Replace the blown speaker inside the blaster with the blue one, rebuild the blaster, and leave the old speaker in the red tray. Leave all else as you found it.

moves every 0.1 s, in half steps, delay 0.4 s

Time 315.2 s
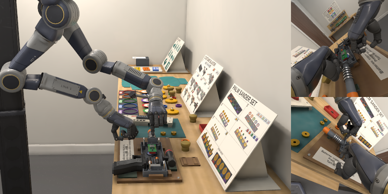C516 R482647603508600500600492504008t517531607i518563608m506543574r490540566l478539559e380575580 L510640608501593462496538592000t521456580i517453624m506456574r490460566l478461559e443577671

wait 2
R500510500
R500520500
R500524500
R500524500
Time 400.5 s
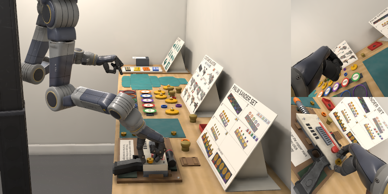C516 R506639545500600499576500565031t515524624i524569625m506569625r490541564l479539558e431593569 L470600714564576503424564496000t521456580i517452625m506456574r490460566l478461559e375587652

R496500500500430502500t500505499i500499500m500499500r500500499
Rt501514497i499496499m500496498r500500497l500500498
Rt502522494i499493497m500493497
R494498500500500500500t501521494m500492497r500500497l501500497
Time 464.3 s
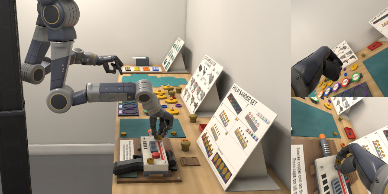C516 R515638599500600500564500577016t516531624i523561624m506562624r490540562l479539556e425593572 L470600714564576503424564496000t521456580i517452625m506456574r490460566l478461559e375587651

Rr500501497l500500498
hold
R500498502500508500500
R500500502500544500500r499501499l500501499
R500500502500570500500
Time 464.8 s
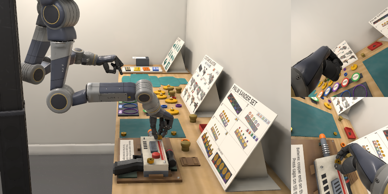C516 R515638599500600500564500577016t516531624i524561624m506562624r490540558l479540552e425593572 L470600714564576503424564496000t521456580i517452625m506456574r490460566l478461559e375587651

R500498502500550498500
R502498500500520498500t506524491i498493498m499488495r500501499l500501499
hold
Rt508523492i498495498r500502499
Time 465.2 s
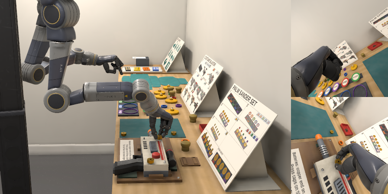C516 R515638599500600500585500552015t512532623i524560624m507564624r490541557l479541552e419593574 L470600714564576503424565496000t521456580i517452625m506456574r490460566l478461559e375587652

hold
Rt509521493m499488496
Rt506515495i500497499m499492497
Rt501505499i500499500m500498499
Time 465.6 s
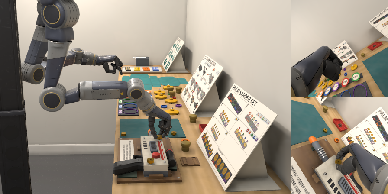C516 R515638600500600500587500549015t511532623i523560624m507564624r490542556l478542551e418593575 L470600714564576503424564496000t521456580i517452625m506456574r490460566l478461559e375587652

Rt499499500i500501500m500501500r500499500
Rt499498500i500502500m500503500
Rt500498500i500504500m500504500
Rt500496499i500505500m500505500
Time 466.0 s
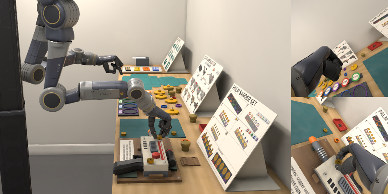C516 R515638600500600500587500549016t512531624i523560624m506564624r490543556l478542551e418593575 L470600714564576503424564496000t521456580i517452625m506456574r490460566l478461559e375587652

Rt502494500i500507501r500499502l500499501
Rt503494500i500506501m500502501r500499506l501498505
Rt503497501m500501501r500499505l500498504
Ri500502501l501499506
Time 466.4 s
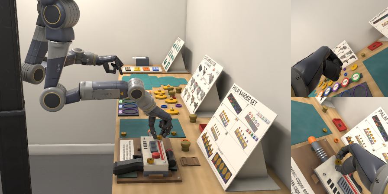C516 R516638599500600500587500549025t512526624i523565624m507569624r490542556l478542551e418593575 L470600714564576503424564496000t521456580i517452625m506456574r490460566l478461559e375587652

Rr500498503
R498490500r500498503l501500504
R498480500i500501500r500499503l500500502
R498474500r500500502
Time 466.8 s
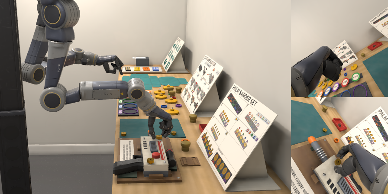C516 R516638599500600500587500548033t514522624i523570625m507570625r490541561l478540555e418593575 L470600714564576503424564496000t521456580i517452625m506456574r490460566l478461559e375587652

R500474506500496500500
R510472532500490500500r500501501
R522472560500484500500r500501501
R534484586500474500500
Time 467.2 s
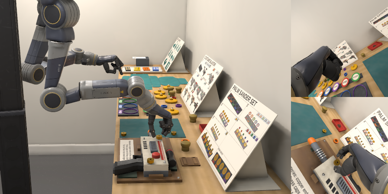C516 R516635599500600500587500548033t515522624i523571626m507570625r490539564l479539559e418593575 L470600714564576503424564496000t521456580i517452625m506456574r490460566l478461559e375587651

R540496602500466500500
R542500606500464500500e604488494
R542506606502462500500
R538520604502462500500
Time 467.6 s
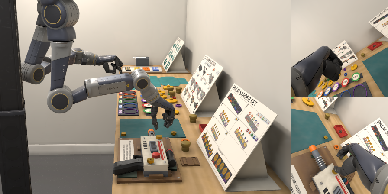C516 R521630612500600500580500559034t515522624i523571626m507570625r490540566l479539559e429593570 L470600714564576503424565496000t521456580i517452625m506456574r490460566l478461559e375587651

R534538592502464498500
R524554566502472498500
R514562538502482498500
R506550516502488498500
